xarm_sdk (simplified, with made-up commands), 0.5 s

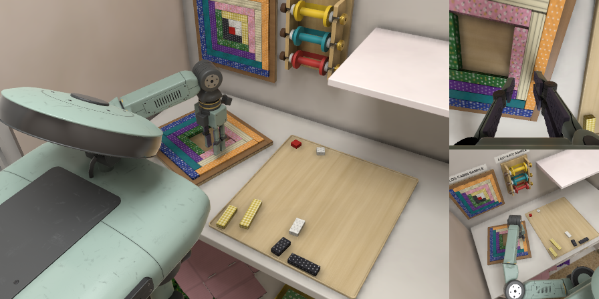R 662 165 68, 1 1 -100, -13 -99 -1, 35. Base. Camera -198 -526 939, 62 47 -63, 56 -82 -6
arm.set_servo_cartesian([661.7, 164.7, 67.6, -179.6, -0.4, -7.6])
arm.set_gripper_position(246)
base.move(0.0, 0.0, 0.0)

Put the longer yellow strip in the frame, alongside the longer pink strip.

arm.set_servo_cartesian([577.4, 32.8, 67.6, -180.0, 0.1, 2.3])
